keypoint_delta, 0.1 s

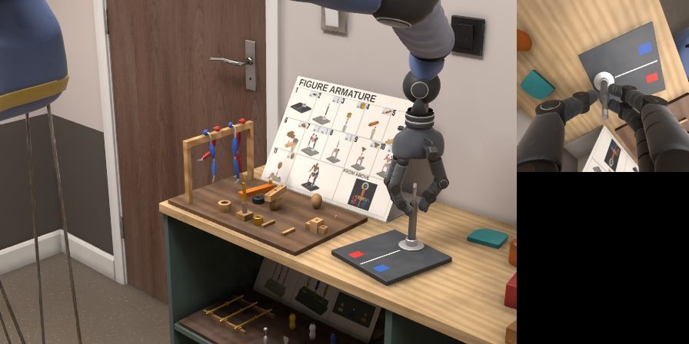R 333 707 1672, 0 100 0, -99 0 -14, 16, tips 0 -20 176, 15 18 178, -15 18 178. Base. Camera 825, 0 35 94, 100 1 0

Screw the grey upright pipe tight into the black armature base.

R499500501499500517503500483t500499500i500500500m500500500 B500500500
